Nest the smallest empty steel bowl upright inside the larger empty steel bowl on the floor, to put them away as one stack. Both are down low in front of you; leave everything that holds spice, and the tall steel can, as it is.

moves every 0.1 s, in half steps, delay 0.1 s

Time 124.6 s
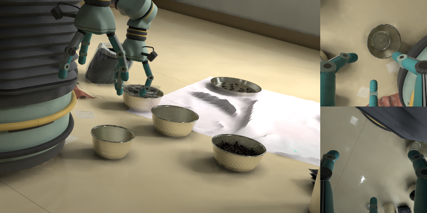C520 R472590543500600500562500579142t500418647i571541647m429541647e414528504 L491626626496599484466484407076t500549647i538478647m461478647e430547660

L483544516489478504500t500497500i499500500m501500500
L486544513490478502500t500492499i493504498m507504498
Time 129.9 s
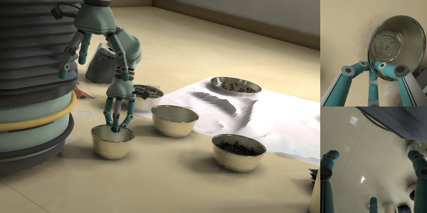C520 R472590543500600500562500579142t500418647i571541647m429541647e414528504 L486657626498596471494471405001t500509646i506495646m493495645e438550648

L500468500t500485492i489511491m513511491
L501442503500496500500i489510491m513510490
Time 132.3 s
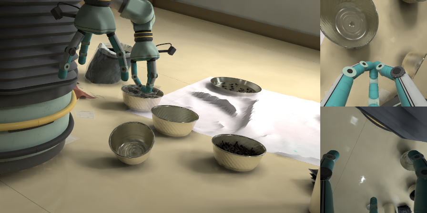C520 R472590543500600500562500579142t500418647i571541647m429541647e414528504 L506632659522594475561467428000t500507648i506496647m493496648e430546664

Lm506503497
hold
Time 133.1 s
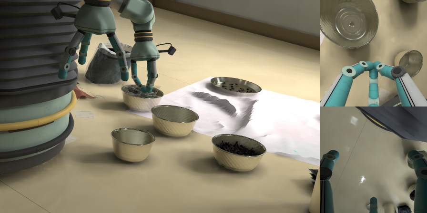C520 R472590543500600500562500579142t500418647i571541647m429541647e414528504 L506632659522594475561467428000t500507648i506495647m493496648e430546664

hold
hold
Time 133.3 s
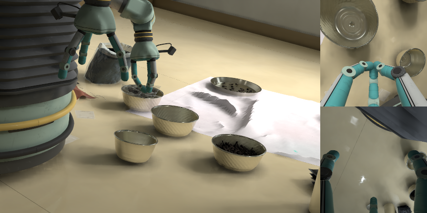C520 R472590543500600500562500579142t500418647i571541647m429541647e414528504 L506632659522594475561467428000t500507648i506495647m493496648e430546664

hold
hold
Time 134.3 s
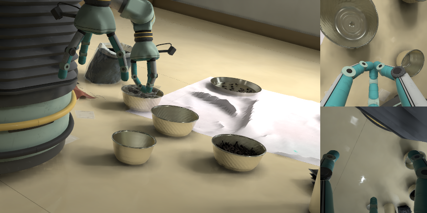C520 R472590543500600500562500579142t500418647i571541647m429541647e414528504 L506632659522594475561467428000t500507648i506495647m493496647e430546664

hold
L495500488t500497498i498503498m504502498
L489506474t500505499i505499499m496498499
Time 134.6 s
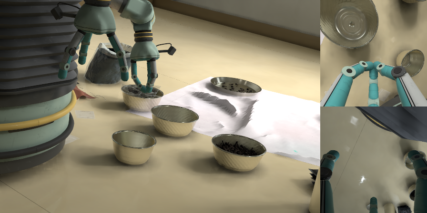C520 R472590543500600500562500579142t500418647i571541647m429541647e414528504 L506632659522594475561467428000t500507647i506495647m493496647e430546664

L479512453t500517500i515493500m486492500
L474516440502498501500t500521500i518490501m482489500
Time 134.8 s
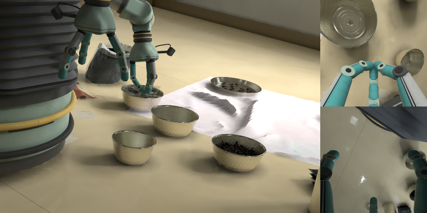C520 R472590543500600500562500579142t500418647i571541647m429541647e414528504 L505633657521595475561467428003t500510647i508495646m492495646e430546663

L468520430t500516500
L466522422i508495500m492495500
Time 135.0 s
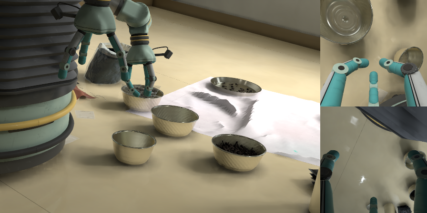C520 R472590543500600500562500579142t500418647i571541647m429541647e414528504 L503634652521595476562468428031t500525647i520489647m480488647e428547660

L465524419
L466524417502498501500
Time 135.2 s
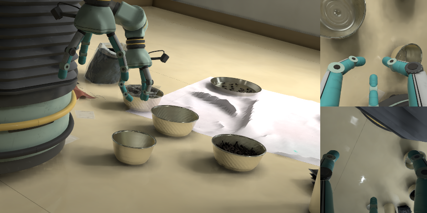C520 R472590543500600500562500579142t500418647i571541647m429541647e414528504 L500636646521595476562468428041t500529647i524486647m476486647e425548656

L464524417t500499500i499500500m500501500
L462526416i499500500
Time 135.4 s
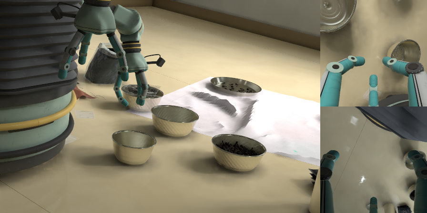C520 R472590543500600500562500579142t500418647i571541647m429541647e414528504 L497639639521595477562469428042t500529647i525486646m475485647e423550652

L464526417501500503500e479508449
L466528417501500503500e488504467
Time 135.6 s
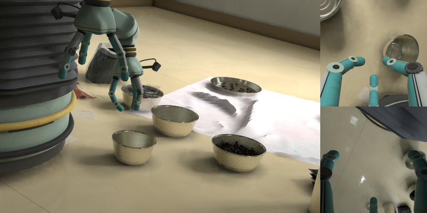C520 R472590543500600500562500579142t500418647i571541647m429541647e414528504 L494641632521595477563469428040t500528647i524486646m475486647e421551647

L472536423e502504479
L480548434502498501500e516504477
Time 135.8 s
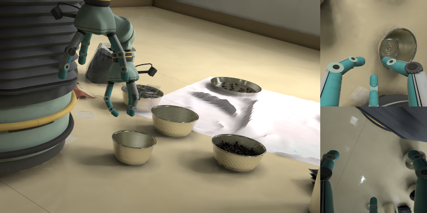C520 R472590543500600500562500579142t500418647i571541647m429541647e414528504 L492643627520595477563470428040t500528647i524486646m475486647e419551643

L491556451
L501556467
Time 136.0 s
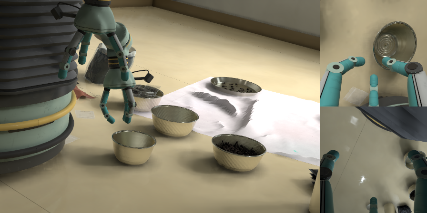C520 R472590543500600500562500579142t500418647i571541647m429541647e414528504 L490648620520596478563470429040t500528647i524486646m475486647e420551642

L506548480
L506536488
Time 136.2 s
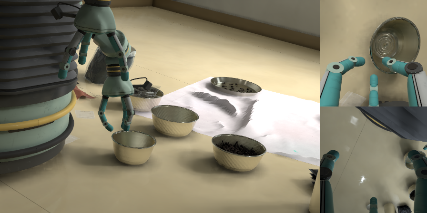C520 R472590543500600500562500579142t500418647i571541647m429541647e414528504 L490653618520596478564471429040t500528647i524486646m475486647e423552639

L505522494
hold
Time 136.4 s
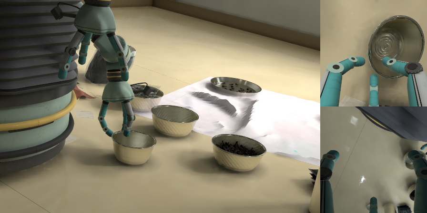C520 R472590543500600500562500579142t500418647i571541647m429541647e414528504 L490656617520596478564471429040t500528647i524486646m475486647e427552638

hold
hold
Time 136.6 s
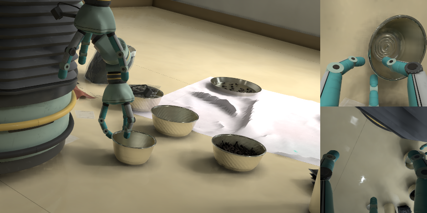C520 R472590543500600500562500579142t500418647i571541647m429541647e414528504 L491657617520596478564471429040t500528647i524486646m475486647e428552637

hold
Lt500496500i497502500m504502500
Lt500495500i496503500m505502500
Lt500495500m505502500
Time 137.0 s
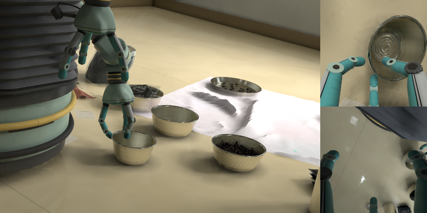C520 R472590543500600500562500579142t500418647i571541647m429541647e414528504 L491657617520596478564471429039t500527647i524486646m476487647e428552637

Lt500495500i496503500m505502500
Lt500495500i496502500m505503500
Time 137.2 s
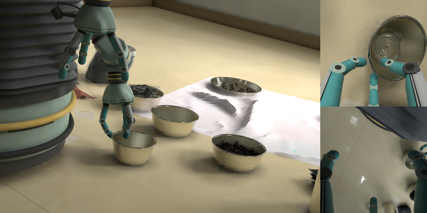C520 R472590543500600500562500579142t500418647i571541647m429541647e414528504 L491657617520596478564471429032t500523647i521488647m479488647e428552637

Lt500495500i496502500m505503500
Lt500495500i496502500m505503500
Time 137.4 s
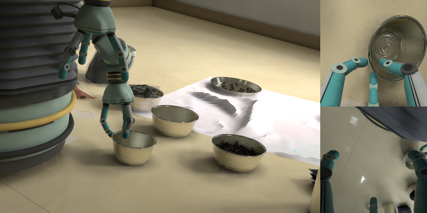C520 R472590543500600500562500579142t500418647i571541647m429541647e414528504 L491657617520596478564471429026t500520647i519489647m482489647e428552637

Lt500495500i496502500m505503500
Lt500495500i496502500m505503500
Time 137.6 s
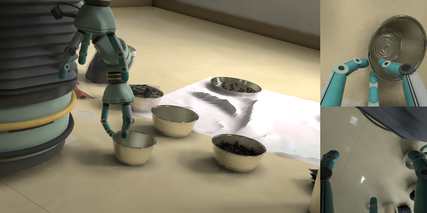C520 R472590543500600500562500579142t500418647i571541647m429541647e414528504 L491657617520596478564471429020t500517647i517490647m485491647e428552637

Lt500495500i496503500m505503500
Lt500495500i496503500m505503500
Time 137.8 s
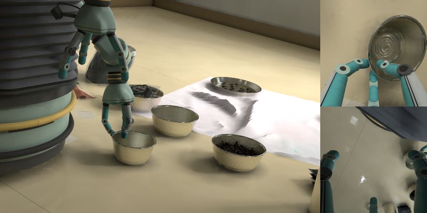C520 R472590543500600500562500579142t500418647i571541647m429541647e414528504 L491657617520596478564471429014t500514647i514492647m488493647e428552637

Lt500495500i495503500m505503500
Lt500501500i495502500m505503500
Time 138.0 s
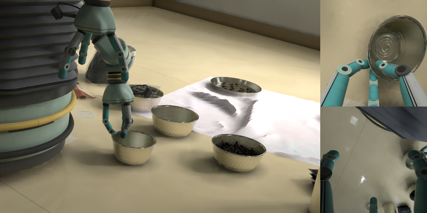C520 R472590543500600500562500579142t500418647i571541647m429541647e414528504 L491657617520596478564471429008t500511647i512493647m491494647e428552637

Li495503500m501501499
Lt500492496i494504496m507505495
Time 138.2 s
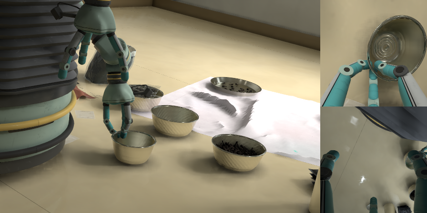C520 R472590543500600500562500579142t500418647i571541647m429541647e414528504 L491657617520596478564471429005t500511648i510494647m492495648e428552637

Lt500485493i489507492m513508491
L500494500t500481490i484510487m518511487
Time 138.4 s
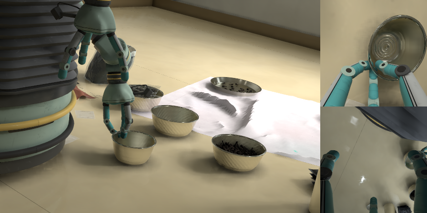C520 R472590543500600500562500579142t500418647i571541647m429541647e414528504 L491657617520596478564471429004t500512647i508495647m493496647e428552637

L500480500
L499460502t500484491m516512488
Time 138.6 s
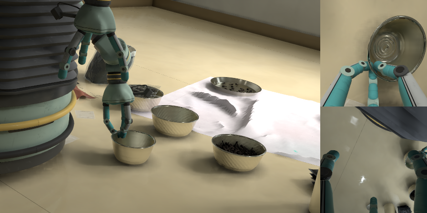C520 R472590543500600500562500579142t500418647i571541647m429541647e414528504 L491657617520596478564471429000t500509646i507495646m495495646e428552637

L501432503500498500500i485511489e457496518
L504410511500494500500i484510488m517512487e450492533
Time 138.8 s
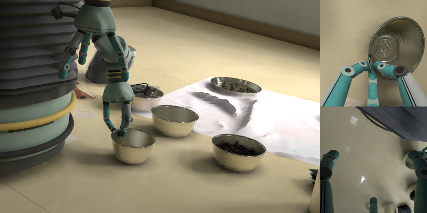C520 R472590543500600500562500579142t500418647i571541647m429541647e414528504 L491655617520596478564471429000t500509646i507495646m495495646e426552638

L511396528499486497500t500485492e451490540
L519394550499478497500e458488539
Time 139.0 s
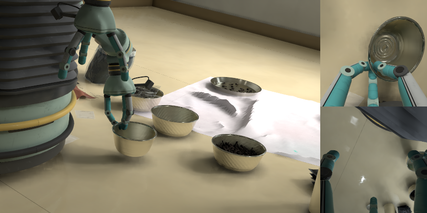C520 R472590543500600500562500579142t500418647i571541647m429541647e414528504 L491648617520596479564471429000t500509646i507495646m495495646e422552640

L532412579499472497500e475492528
L542436602499470497500e496498516
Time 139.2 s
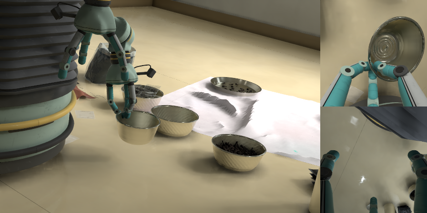C520 R472590543500600500562500579142t500418647i571541647m429541647e414528504 L492640620521595479568470433000t500509646i507495645m495495646e418551643

L548462617497470496500e517504497
L551482625497470496500e533506488
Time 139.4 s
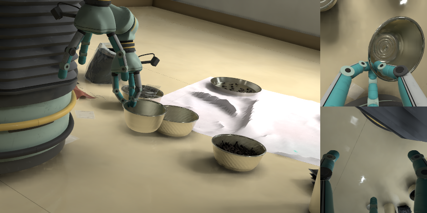C520 R472590543500600500562500579142t500418647i571541647m429541647e414528504 L495634628524595481573470439000t500509646i507495645m495495646e417550645

L551492625497470496500e546506499
L550496626499470497500
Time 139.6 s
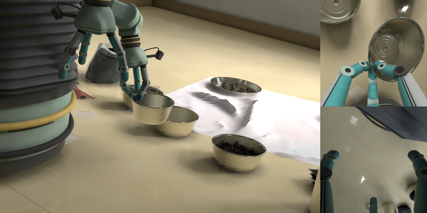C520 R472590543500600500562500579142t500418647i571541647m429541647e414528504 L500632638526595482578469445000t500509646i507495645m495495646e419551644

L552498627499470497500
L552498627499470497500
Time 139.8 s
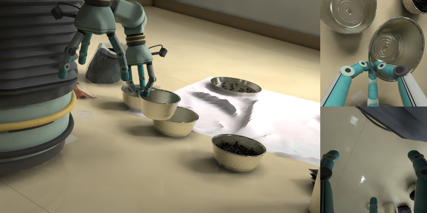C520 R472590543500600500562500579142t500418647i571541647m429541647e414528504 L504632648528595484582468452000t500509646i507495645m495495646e423551645

L549500619499470497500
L544502608499474497500
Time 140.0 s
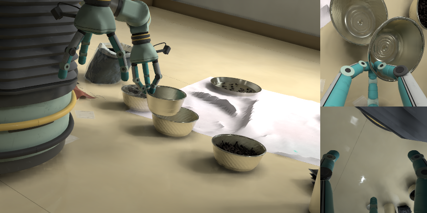C520 R472590543500600500562500579142t500418647i571541647m429541647e414528504 L508632658530595486585467459000t500509646i507495645m495495646e428551649

L536504588499478497500
L528506568501484498500
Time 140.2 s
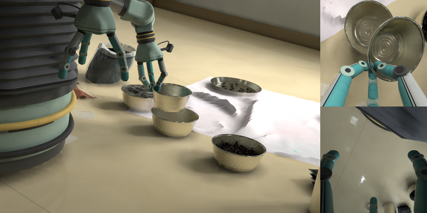C520 R472590543500600500562500579142t500418647i571541647m429541647e414528504 L512633668531594488588467466000t500509646i507495645m495495646e433550653

L517504542501490498500
L510500521
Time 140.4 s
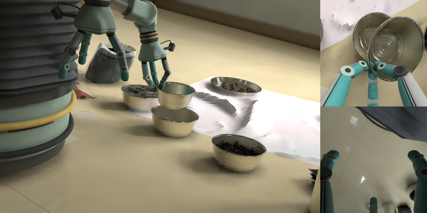C520 R472590543500600500562500579142t500418647i571541647m429541647e414528504 L515633674532594489590466471000t500509646i507495645m495495646e437549656

hold
L501496503
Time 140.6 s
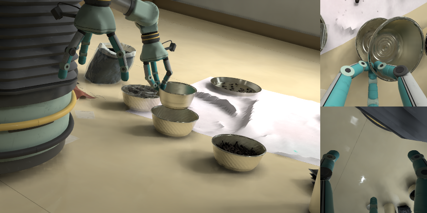C520 R472590543500600500562500579142t500418647i571541647m429541647e414528504 L516634676532594490590466473000t500509646i507495645m495495646e438548657

hold
hold
